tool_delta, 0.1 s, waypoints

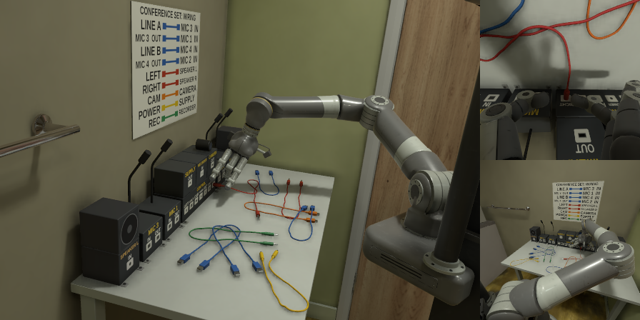R -2 501 1379, -33 94 6, -29 -4 -96, 36, tips 0 -31 158, 30 119 162, 0 29 160, -30 125 157. Camera 574, 2 30 95, 100 -7 0

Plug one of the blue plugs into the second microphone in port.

R510442480502500504501t500501500i500507494m500500500r500499501
